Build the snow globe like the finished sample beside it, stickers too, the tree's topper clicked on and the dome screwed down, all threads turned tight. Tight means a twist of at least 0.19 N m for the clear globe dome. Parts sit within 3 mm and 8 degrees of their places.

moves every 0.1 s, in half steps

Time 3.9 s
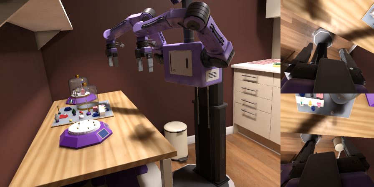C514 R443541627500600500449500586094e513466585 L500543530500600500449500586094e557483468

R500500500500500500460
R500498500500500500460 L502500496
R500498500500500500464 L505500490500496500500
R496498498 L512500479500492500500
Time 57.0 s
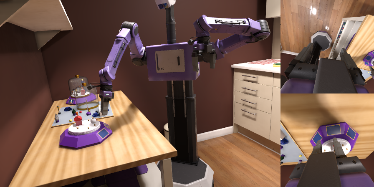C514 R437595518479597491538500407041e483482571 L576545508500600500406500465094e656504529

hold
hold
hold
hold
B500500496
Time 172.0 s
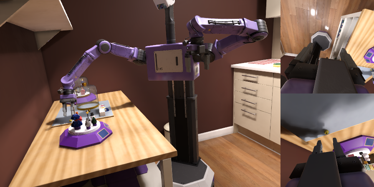C514 R372604552500591458600500501038e434503597 L567545506500600500404500472094e649504521

R500506500
R500514500
R500524502
R502534502
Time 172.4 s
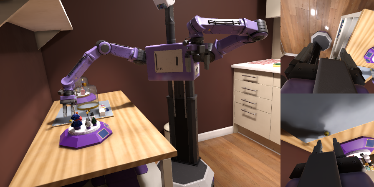C514 R372607552500591458600500501038e434504597 L567545506500600500404500472094e649504521

R500540502
R500538502
R500530500
R502520500
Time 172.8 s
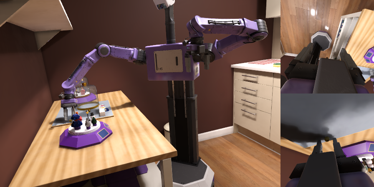C514 R372612552501591458600500501038e432509597 L567545506500600500404500472094e649504521

R500512500
hold
R500502500
hold
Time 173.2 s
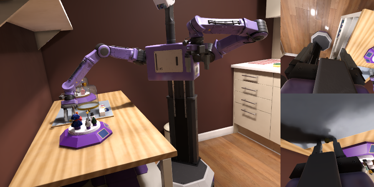C514 R372614552500591458600500501038e432510597 L567545506500600500404500472094e649504521

R500500500500500500462
hold
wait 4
R502498500
R502494500
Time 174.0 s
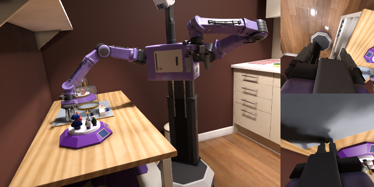C514 R372614552500591458600500501017e432510597 L567545506500600500404500472094e649504521

R505482494
R507470487
R517452469
R527436450
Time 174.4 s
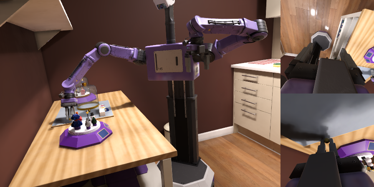C514 R372611551500590457600500501017e433506596 L567545506500600500404500472094e649504521

R539424427
R548418410
R553414398e559458451
R556414393
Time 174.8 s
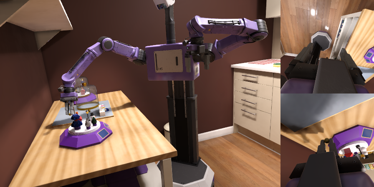C514 R379597537500591458600500501017e441498591 L567545506500600500404500472094e649504521

R556416391
R558418389
R558420389
R560420387
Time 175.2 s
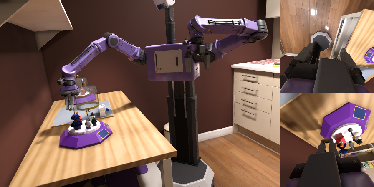C514 R389584520500591458600500501017e451494583 L567545506500600500404500472094e649504521

R560422387
R560422389
R556430393
R553440398
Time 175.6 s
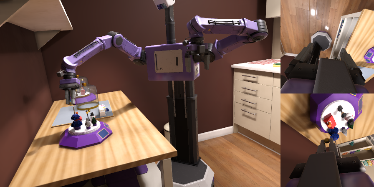C514 R397572504500591458600500501017e458495577 L567545506500600500404500472094e649504521

R546462416
R536482433
R522502458
R512512475
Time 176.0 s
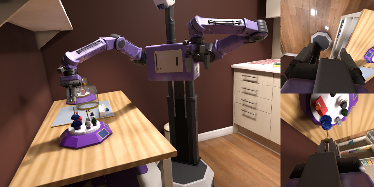C514 R405567489500591458600500501017e460499573 L567545506500600500404500472094e649504521

R505516490
hold
R500506500
hold
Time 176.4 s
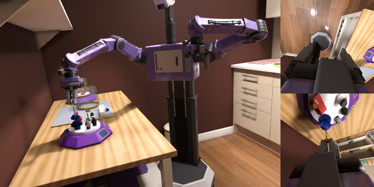C514 R405569488500591458600500501017e460501572 L567545506500600500404500472094e649504521

hold
hold
R500502500
R500504500
R500508500
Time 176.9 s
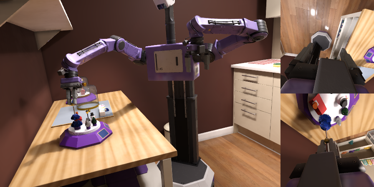C514 R405569488500591458600500501017e460501572 L567545506500600500404500472094e649504521

R500510500
R498512500
R498512500
R500512500
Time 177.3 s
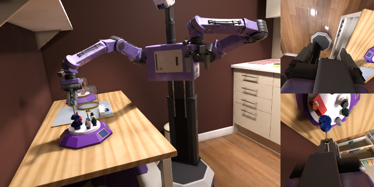C514 R405571488500591458600500501017e460502572 L567545506500600500404500472094e649504521

R500510500
R500508500
R500506500
hold
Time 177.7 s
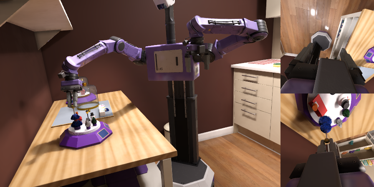C514 R405572488500591458600500501017e460502572 L567545506500600500404500472094e649504521

hold
hold
R500504502
R500510502
R500526500
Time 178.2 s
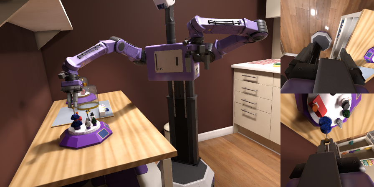C514 R405573488500591458600500501017e459503572 L567545506500600500404500472094e649504521

R500538500
R500542500
R500538500
R500526500
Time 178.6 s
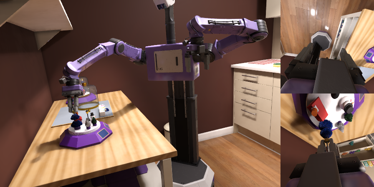C514 R405580488500591458600500501017e459505571 L567545506500600500404500472094e649504521

hold
R500506500
hold
hold
R500500500500500500510
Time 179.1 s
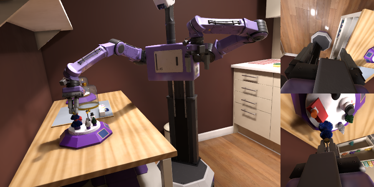C514 R405581488500591458600500501017e459506571 L567545506500600500404500472094e649504521

hold
hold
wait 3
R500498500
R500494500
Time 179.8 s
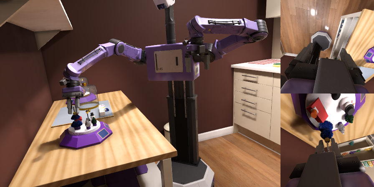C514 R405581488500591458600500501027e459506571 L567545506500600500404500472094e649504521

R500484500
R500472502
R502456504500498500500
R503446508502496500511e510474505
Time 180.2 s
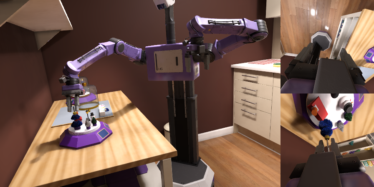C514 R405577488501591458600500502027e459504571 L567545506500600500404500472094e649504521

R506446523504488500500e509464511
R512454541506478501500e509456517
R518474572508462501500e503444528
R523496598512448501500
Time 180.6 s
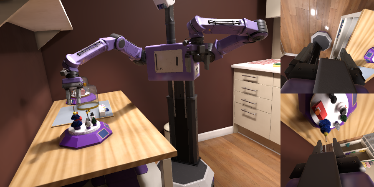C514 R407570494504592460599501512038e461497574 L567546506500600500404500472094e649504521

R529516623514436503500
R532530637516428505500
R533538646516422505500
R535540648517420508500
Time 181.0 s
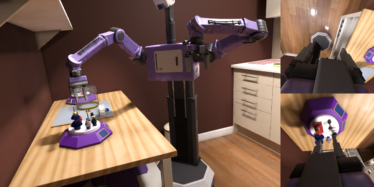C514 R411573514514595471588501548038e461487581 L567545506500600500404500472094e649504521

R533542648515420509500
R533542650515422511500e513456535
R531544649513422513500e517460534
R529546649511422513500
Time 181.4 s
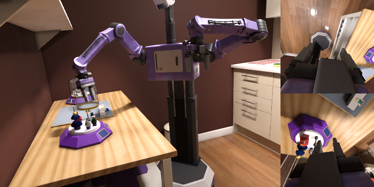C514 R416580538518597486559501580038e462479588 L567545506500600500404500472094e649504521

R527548647511422515500
R525548645509422515500
R525550643507422517500
R525552643505422516500
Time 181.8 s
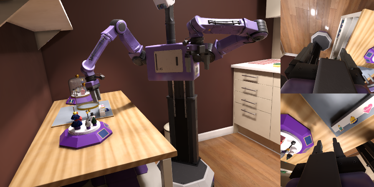C514 R420588561513599496520501598038e464474595 L567545506500600500404500472094e649504521

R526556639503424516500
R524556633501428516500
R521556618499436514500
R519554600499444512500
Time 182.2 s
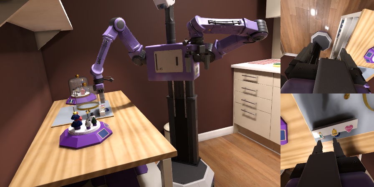C514 R424595581505600500484501599038e461470603 L567545506500600500404500472094e649504521

R514548572499458510500
R510538547499472506500
R506526525
R503516510
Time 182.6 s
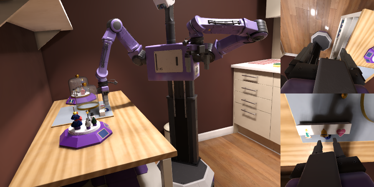C514 R426603593500600500461500592038e456472608 L567545506500600500404500472094e649504521

hold
hold
hold
R500502500
R500506500
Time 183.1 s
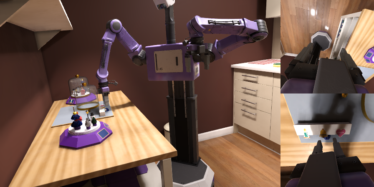C514 R426604593500600500461500592038e455472607 L567545506500600500404500472094e649504521

R502516500
R502526500
R502538500
R502546498
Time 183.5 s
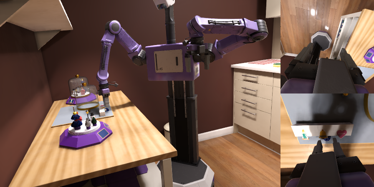C514 R426608593500600500461500592038e453475606 L567545506500600500404500472094e649504521

R502546498
R502538500
R500524500500500502500
R500514500
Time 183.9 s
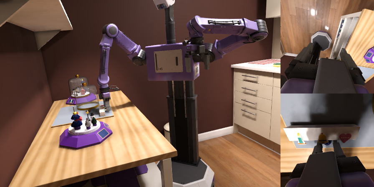C514 R426614593500600500461500592038e448479603 L567545506500600500404500472094e649504521

hold
hold
R500500500
R500500500500500500463
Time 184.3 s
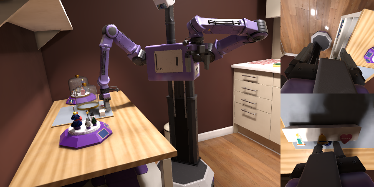C514 R426615593500600500461500592038e448480603 L567545506500600500404500472094e649504521

hold
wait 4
R500498500
R502494500
R504488500
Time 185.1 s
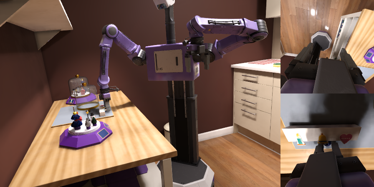C514 R426615593500600500460500592029e448480603 L567545506500600500404500472094e649504521

R510482503
R524476506
R535472507
R545474508
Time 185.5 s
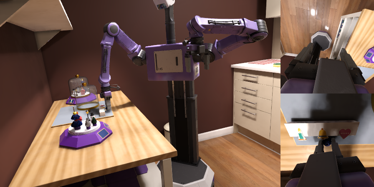C514 R429612593499600500460500592029e452476604 L567545506500600500404500472094e649504521

R545480508
R536488505
R524494504
hold
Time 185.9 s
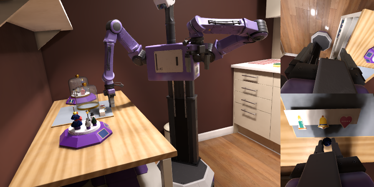C514 R435609594499600500461500592029e456473605 L567545506500600500404500472094e649504521

hold
R502500500
hold
hold
B500500505
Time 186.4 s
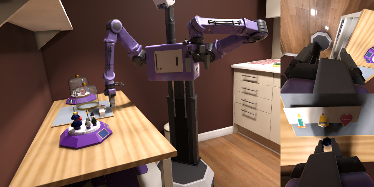C514 R436609594500600500460500592029e456473605 L567545506500600500404500472094e649504521

B500500518
B500500537
R502498498 L504500500 B500500552
R502498496 B500500559
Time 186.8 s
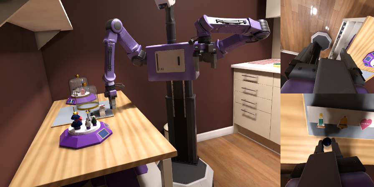C514 R440609580500600500450500587029e457473595 L580545508500600500408500461094e657504531

B500500556
B500500546
B500500529
hold
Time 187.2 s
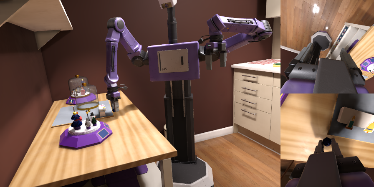C514 R445609567499600500440499580029e461473581 L593545512500600500413500450094e668504546

R498502504 L496500500
hold
R500500502
hold
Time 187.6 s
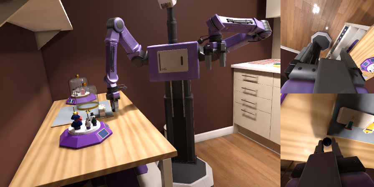C514 R444609567500600500440500580029e461473582 L592545512500600500413500451094e668504546

hold
R500498498
R497494494500502500500
R490484481500504500500
